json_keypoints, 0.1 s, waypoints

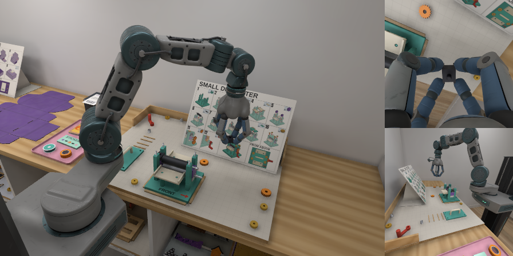R 486 -292 214, 0 -1 -100, -32 -95 1, 33, tips 0 -26 157, 25 0 157, 0 26 157, -25 0 157. Base. Camera -269 -471 711, 78 33 -52, 42 -91 5
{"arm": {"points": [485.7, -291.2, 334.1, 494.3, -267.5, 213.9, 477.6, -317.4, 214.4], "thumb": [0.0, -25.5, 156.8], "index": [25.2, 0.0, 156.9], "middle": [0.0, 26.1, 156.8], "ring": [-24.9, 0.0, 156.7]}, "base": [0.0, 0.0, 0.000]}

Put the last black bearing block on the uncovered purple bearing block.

{"arm": {"points": [428.1, -229.7, 329.7, 437.6, -215.1, 209.5, 416.2, -246.5, 210.0], "thumb": [0.0, -19.1, 154.1], "index": [15.4, 0.0, 152.5], "middle": [0.0, 16.1, 152.9], "ring": [-15.3, 0.0, 152.2]}, "base": [0.1, 0.0, 0.000]}
